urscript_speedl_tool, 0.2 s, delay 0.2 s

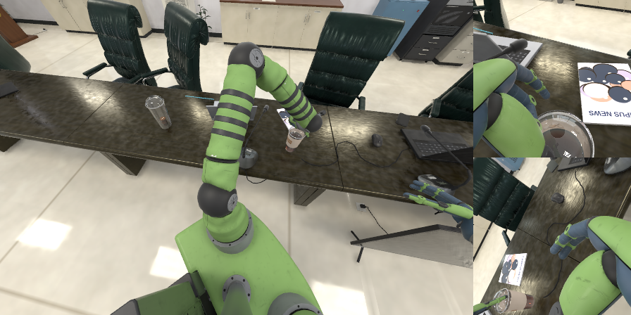R 555 470 194, -55 31 78, 82 40 42, 118, tips 15 -28 141, 23 110 144, 6 110 144. L 353 654 643, 39 88 26, 55 0 -83, 84, tips 16 28 141, 15 -110 144, 7 -34 80. Camera 1594, 0 83 56, 100 0 0

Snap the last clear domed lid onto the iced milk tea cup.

speedl(in_tool([0.000, 0.000, 0.000, 0.00, 0.00, 0.00]), a=5) # right
rq_move(0) # right
set_thumb([0.000, 0.000, 0.000]) # right
set_index([0.000, 0.000, 0.000]) # right
set_middle([0.000, 0.000, 0.000]) # right
speedl(in_tool([-0.030, 0.026, -0.168, 0.00, 0.00, 0.00]), a=5) # left
rq_move(73) # left
set_thumb([0.000, 0.000, 0.000]) # left
set_index([0.000, 0.000, 0.000]) # left
set_middle([0.000, 0.000, 0.000]) # left
